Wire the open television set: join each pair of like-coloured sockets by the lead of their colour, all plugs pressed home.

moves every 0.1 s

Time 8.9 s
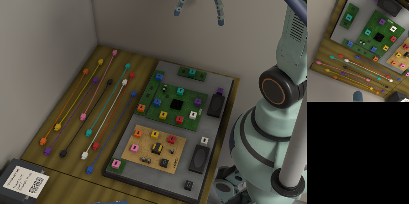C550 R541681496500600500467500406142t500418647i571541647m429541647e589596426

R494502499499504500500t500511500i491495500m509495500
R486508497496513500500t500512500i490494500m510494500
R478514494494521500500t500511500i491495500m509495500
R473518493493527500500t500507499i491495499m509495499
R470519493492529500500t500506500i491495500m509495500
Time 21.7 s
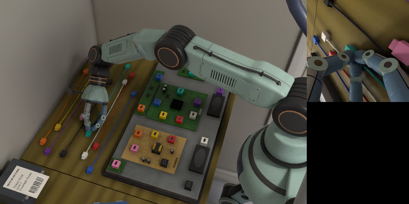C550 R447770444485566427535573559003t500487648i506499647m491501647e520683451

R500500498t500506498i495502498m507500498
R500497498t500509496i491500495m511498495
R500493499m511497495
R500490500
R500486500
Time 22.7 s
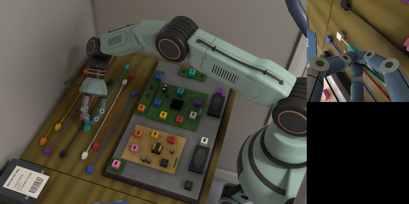C550 R447760444485566427536573559000t500490647i506500647m493503647e521674451

hold
hold
R502485500506497502500
R505470501513495504500
R514463504521492505500
R523466507525490504500
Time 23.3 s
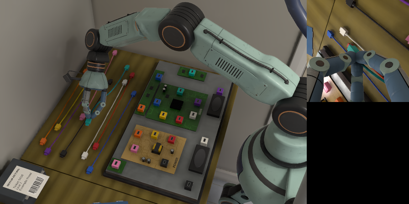C550 R450750445486578439528563573000t500490647i506500647m493503647e524657446

R531469510527488504500
R536475512527486505500
R539478514527485505500
R540480515526484504500
R540481515525482504500
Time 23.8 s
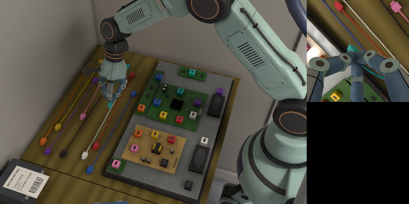C550 R469737453486597479501521598000t500490647i506500647m493503647e540625433

R540482514524481504500
R541483515523481505500
R543483516523480505500
R544484517522480504500
R546485518521480504500
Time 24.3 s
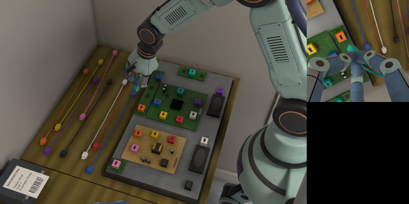C550 R491728463477596515466478591000t500490647i506501647m493503647e561607423

R549486519521480505500
R551487520521480505500
R553491520519481504500
R551498522517483503500
R540511527513483502500
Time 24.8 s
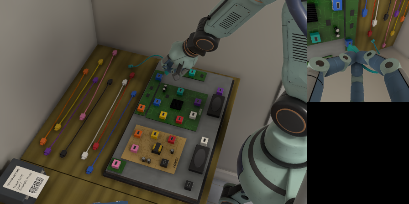C550 R518723475458583537442445560000t500490647i506501647m493503647e580599416

R528525529509482501500
R519539518503482501500
R515546504498484501500
R511542495496489501500
R508532492495494500500
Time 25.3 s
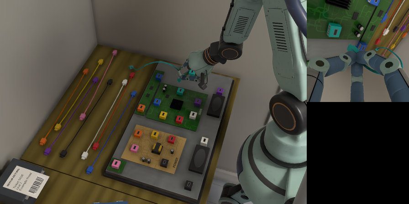C550 R529743482447581526429441538000t500490647i506501647m493503647e571609441

R505518494
R501506498499499500500
R500500499
hold
R500500500
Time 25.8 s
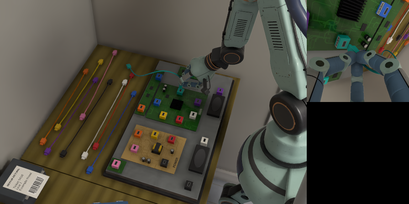C550 R530747480446581522428442538000t500490647i506501647m493503647e570612445

hold
hold
hold
R500505503500502500500
R501509505501503501500
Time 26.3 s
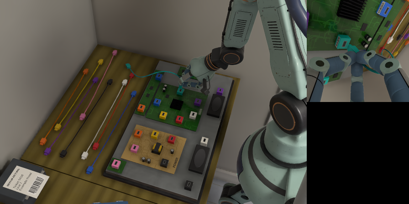C550 R530748480446581522428442538000t500490647i506501647m493503647e569613446

R501509504
R501506502
R500505500
R500504500
R500503500
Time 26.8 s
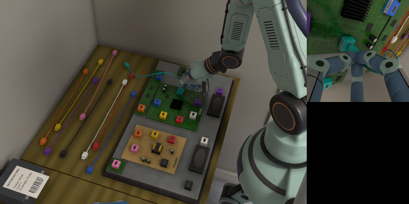C550 R530752482446581524429441539000t500490647i506501647m493503647e568616450

R501504500
R501506499
R502507499i490497495
R502508500m509495495
R501509500
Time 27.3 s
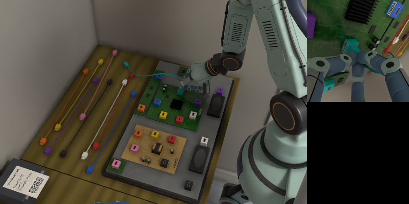C550 R531754481446580524429441539000t500491646i507502647m493504648e567617452

R501509500
R502509500
R501509500
hold
hold
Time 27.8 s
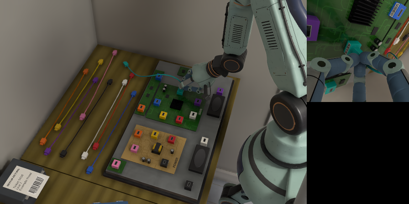C550 R532755481445580524430440539002t500494644i507506648m492508648e567618453

R498504501
R498502502
R497499502
R498498502
R498497501
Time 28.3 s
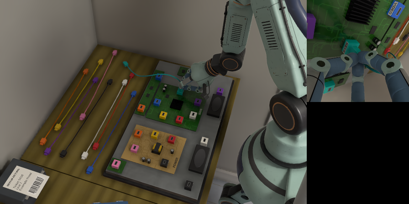C550 R531754481446581524429441539000t500493645i507503648m493504648e567617452

R498497501
hold
R500498500
hold
Rm509496495
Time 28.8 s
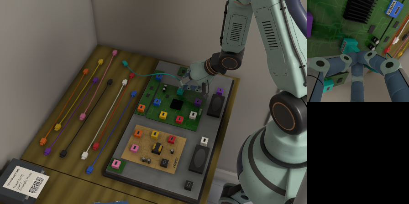C550 R530753482446581524429441539000t500492645i507502647m493503647e567617451

Rt500505498i489496494m510495494
Rt500506497i487495493m511495493
R500500500t500507497i486494492m512494492
Rt500508496i485494491m513494491
Rt500506497i487495492m511495493
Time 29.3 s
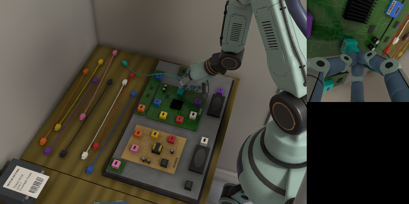C550 R530753482446581524429441539000t500492645i506502647m494503647e567617451

Rt500504499i490496495m508496496
R500500500
Rm508496495
Rt500505498
Rm509496495
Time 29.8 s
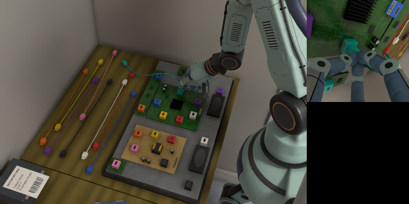C550 R530753481446581524429441539000t500492646i506502648m494503647e567617451

hold
Rt500502498i492497495m506497496
Rt500494500i502503498m497502499
Rt500487501i511508499m488507500
Rt500486501i513510499m486509500
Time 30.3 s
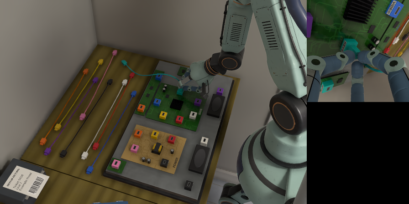C550 R530753482446581524429441539012t500484646i511505646m488506646e567617451

Ri514510500m488508500
Ri508505500
Ri503502500
hold
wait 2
R500489506503501501500
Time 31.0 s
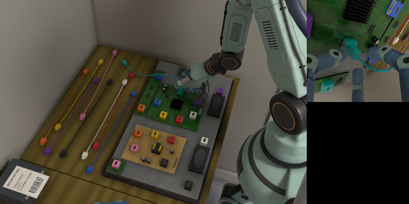C550 R530753482446581524429441539032t500477647i521512646m479512646e567617451

R500473516507502503500
R500460522510503505500
R500452526512503506500m501500500
R500446520514497502500
R500443510518488496500
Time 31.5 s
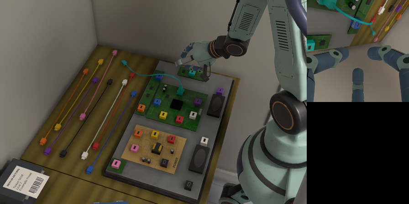C550 R530731493441571539434430528032t500477647i521512646m480512646e577605436

R499450498519481492500
R496463488517478489500
R492484482513476486500
R488509477508475484500
R480519486507475483500
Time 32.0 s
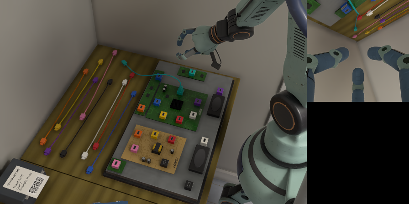C550 R527717486441574534419445478031t500477647i521512646m480512646e584599419

R470514502510475485500
R463510513512475486500
R462511516513475487500
R462512517514475487500
R462513517516475487500
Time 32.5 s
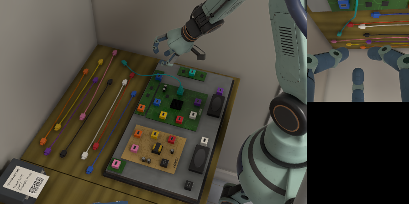C550 R510723490448581526427474437031t500477647i521512646m480512646e572604430

R462514517517476488500
R462515516517477488500
R462515516517478488500
R462515517519478489500
R462515517520479489500
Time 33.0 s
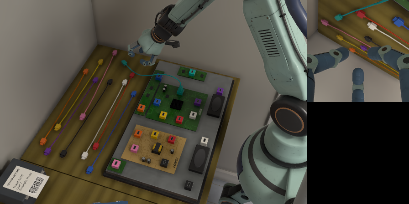C550 R487733500456583533465518408031t500477647i521512646m480512646e556615438

R462516516521480489500
R461517517522480490500
R460517517522479491500
R459518518522479492500
R458521518522479493500
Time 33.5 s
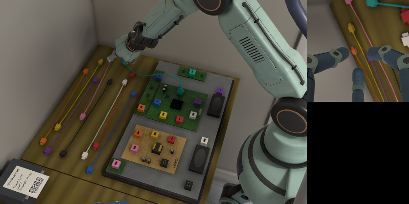C550 R468741508456576547504554416031t500477647i521512646m480512646e540630444

R460525517522479493500
R462530516522479493500
R472533513519481494500
R484533508515485494500
R493523504509490496500
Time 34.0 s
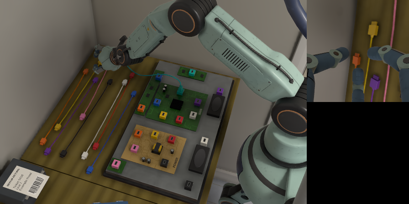C550 R448758516445562556540578452031t500477647i521512646m480512646e528651449

R498511502
R501502501501499500500
hold
hold
hold
B499499500
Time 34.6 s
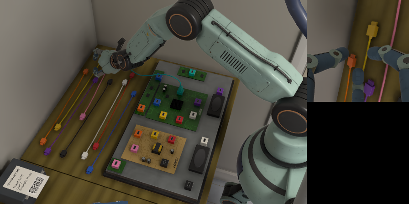C550 R448760516444561555544579457031t500477647i521512646m480512646e528654450

B492495500
B480487500
B469478500
B462473500
B459472500
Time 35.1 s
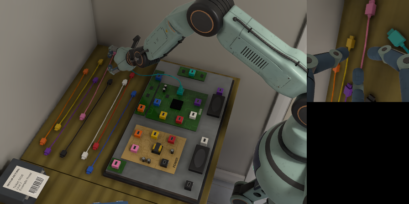C550 R465760521444561555543579457031t500477647i521512646m480512646e542654454

B463475500
B472481500
B484489500
hold
hold
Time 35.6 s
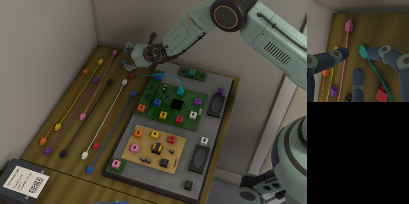C550 R477760525444561555543579457031t500477647i521512646m480512646e557654458

hold
hold
hold
hold
hold
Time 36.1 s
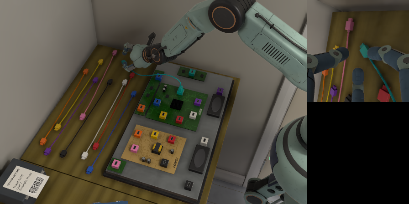C550 R476760524444561555543579457031t500477647i521512646m480512646e556654458

R499510500
R499518500
R499514499500501499500
R499504500
R500501499500500500500
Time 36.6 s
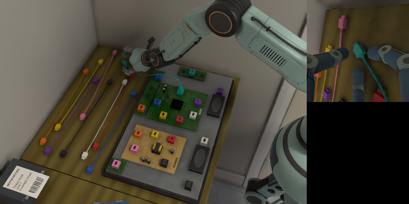C550 R476765524445562556544579456031t500477647i521512646m480512646e555658459

hold
R500500500
hold
hold
R497503503500503500500t500505500i496498500m503498500
R495507504500506500500
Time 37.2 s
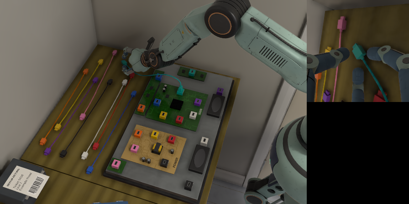C550 R475767525446562557542579455028t500479647i519511646m481511646e554659459

R496508502500505500500t500505500i496498500m503498500
R499507501t500505500i496498500m504498500
R500507501t500505500i496498500m503498500
R500507501t500505500m504500501
R500507501t500505500i497500501m503501501
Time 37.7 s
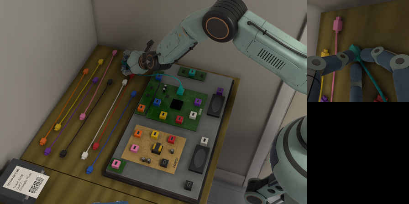C550 R475769525448561559540579454012t500487647i514505645m486504645e553662458

Rt500505500i497501501m503502501
R500506501t500505500i497502501m504502501
R500506501t500505500i496502501
Rt500500499i500505501m504502501
Rm504502501
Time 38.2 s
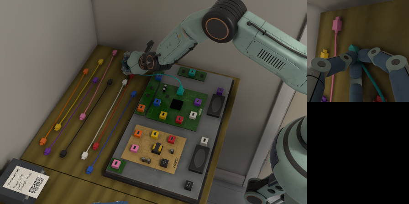C550 R475769526448561559540579454006t500490648i511502646m490502646e553663458

Ri501505501m505501501
R500504500t500506498i496502499m503502499
R500501500t500509497i492500498m506501497
R500498501
R501495500
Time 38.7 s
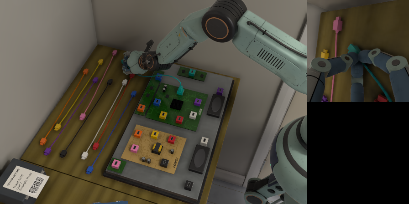C550 R475769526448562559541579454001t500493646i509504645m493503645e553662458

R500491500
R500485501
R500483501
R500489500t500503501i498499501m502498501
hold
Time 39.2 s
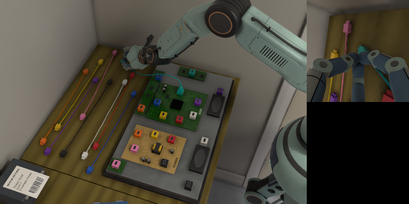C550 R475763526448562559541579454000t500494647i508504646m493505647e554657457

Rt500504500i497499501
Rt500502499i495498500m504497499
Rt500505497i494497497m506496497
hold
R500500500
Ri495497497
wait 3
R504491496500497500500t500503498i497498498m504497497
R507486494501495501500t500494499i503502499m496502499
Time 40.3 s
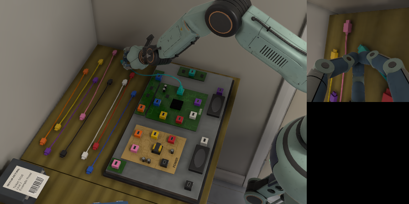C550 R475761525447562558542579454000t500494647i507504647m494505647e555655457

R503501499501496501500t500485499i511506499m488506499
R498522503499497500500t500483500i513508500m486508500
R496520503
R498507501t500495500m494503500
Ri502501500
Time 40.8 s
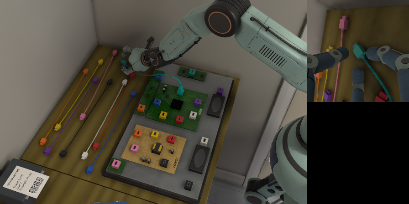C550 R475766525444561556543579456031t500476647i520512647m480512647e555658459

hold
R500501501t500505500i495497500m504498500
R498504503501500499500
R497507504t500505500m504498500
R498508503t500505500i495497500m504497500
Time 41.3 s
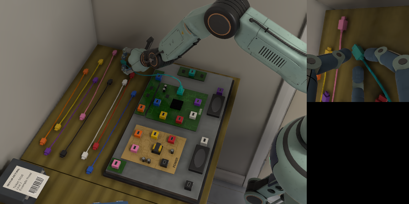C550 R475767526444561556544579457022t500481647i516510647m483510647e554660460

R500507501500499500500t500505500i495497500m504497500
R500506500t500505500i495498500m504499500
R500507500t500505500i495498500m504500501
R500506500t500505500i495499500m504500501
R500506500t500505500i495500500m504501501
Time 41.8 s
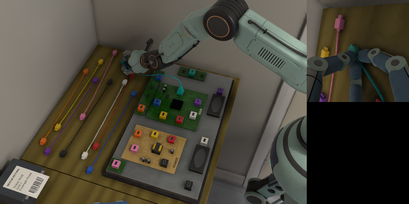C550 R474769526444561556544579458006t500489647i510503646m489502646e554662460

R500506500t500505500i495500501m505501501
Rt500500499i500503501m505502501
R500506501t500502499i498502500m502503500
R500506501t500509496i492499496m508500496
Ri491499496m508500496
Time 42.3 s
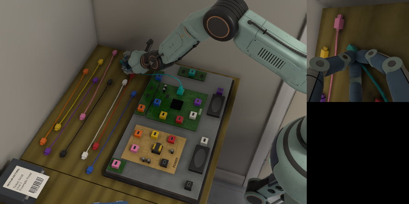C550 R474769526444561556544579458003t500489647i508501646m491501646e554663460

R500504500
R500502500
R500499500
R500495500
R500491500
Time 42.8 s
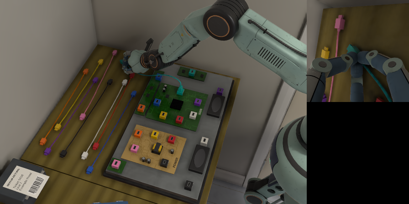C550 R474768526444561556544579457000t500493647i507503646m492503646e554662460

R500486501
R500484500
R501489500
hold
R500500500
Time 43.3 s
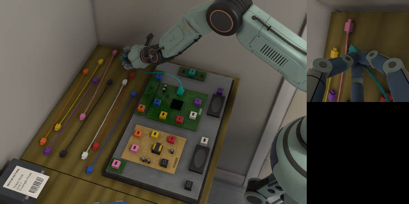C550 R475763526444561556544579457000t500493647i507504646m492503646e555657459

hold
hold
R501487500495505503500
R503474499490511507500
R509468497486516510500
R515472495482520511500
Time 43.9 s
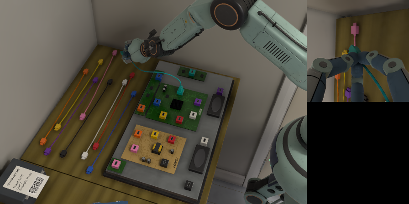C550 R475755526445563555533577445000t500493647i507504646m492503646e558649457

R522478493480521510500
R527486492479521509500
R530490491479521509500
R530493491478521509500
R529495491478520508500
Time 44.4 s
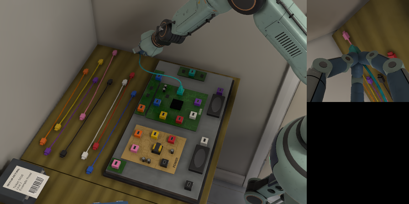C550 R489746522453574549493552415000t500493647i507504646m492503646e567635455

R529496491477519508500
R529497492477519509500
R530498492478520509500
R530498491479521509500
R529498491480522509500
